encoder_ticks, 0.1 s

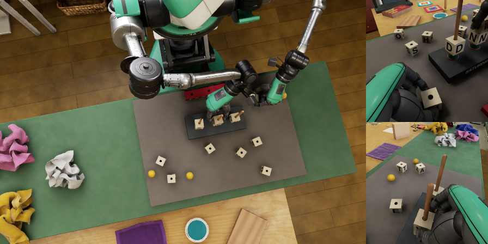R joints 127 -2 -104 96 -95 112 8, 487 39 906, 50 3 -87, 6 -100 0, 15, tips 15 25 124, 15 67 125, 6 45 63, -10 42 56, -22 42 51. L joints 128 104 -122 136 -90 41 -151, 423 223 829, -8 -50 -86, -98 18 -1, 16, tips 15 -23 124, 15 -64 125, 7 -45 62, -10 -42 56, -22 -42 51. Torso joints 140. Base. Camera 602 -119 1865, -13 3 -99, 19 98 0
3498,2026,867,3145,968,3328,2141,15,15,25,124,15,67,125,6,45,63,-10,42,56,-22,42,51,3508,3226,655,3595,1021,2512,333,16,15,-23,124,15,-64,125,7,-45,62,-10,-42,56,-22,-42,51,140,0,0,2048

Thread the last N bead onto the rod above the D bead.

3498,2026,866,3145,968,3326,2141,1,15,28,124,15,64,125,6,45,63,-11,42,56,-22,42,51,3519,3226,684,3601,1039,2540,344,1,15,-35,122,17,-53,122,7,-45,62,-11,-43,56,-22,-42,51,140,0,0,2048
